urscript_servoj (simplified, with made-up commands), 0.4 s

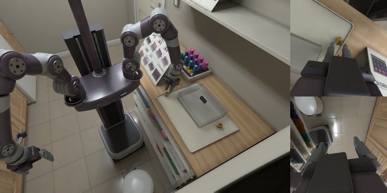R joints 43 11 27 101 0 41 -43, 322 -432 142, 0 0 -100, 0 -100 0, 94. L joints 56 2 46 112 14 27 -149, 220 379 65, 3 -15 -99, -98 -17 0, 28. Torso joints 726. Base. Camera 705 -101 840, -53 31 -79, 51 86 0
right: servoj([0.7498, 0.1920, 0.4704, 1.7701, -0.0005, 0.7104, -0.7495])
right: rq_move(0)
left: servoj([0.9716, 0.0339, 0.8033, 1.9591, 0.2443, 0.4678, -2.5938])
left: rq_move(178)
set_torso([0.726])
set_base([0.000, 0.000, 0.0000])

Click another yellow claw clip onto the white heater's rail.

left: servoj([0.9698, 0.0607, 0.8315, 1.9428, 0.2651, 0.4297, -2.6131])
